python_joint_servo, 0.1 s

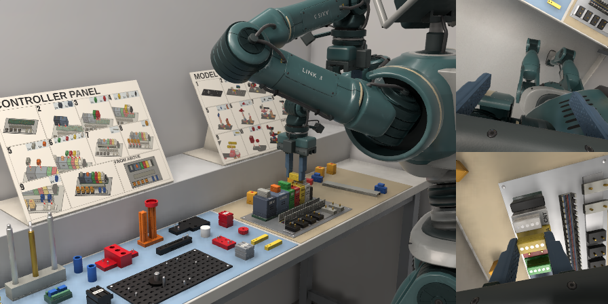R joints 89 45 -106 107 -96 75 -15, 431 -186 897, 0 0 -100, -98 21 0, 35. L joints 119 43 -56 140 -34 103 -70, 165 154 1195, 0 0 -100, 0 -100 0, 110. Torso joints 421. Base. Camera -240 1248 1416, 52 -81 -28, -84 -54 0
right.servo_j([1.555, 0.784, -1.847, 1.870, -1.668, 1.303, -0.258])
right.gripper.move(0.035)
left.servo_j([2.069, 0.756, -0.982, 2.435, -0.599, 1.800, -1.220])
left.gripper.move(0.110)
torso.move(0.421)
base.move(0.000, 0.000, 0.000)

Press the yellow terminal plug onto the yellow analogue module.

right.servo_j([1.549, 0.780, -1.849, 1.864, -1.672, 1.298, -0.258])
right.gripper.move(0.001)
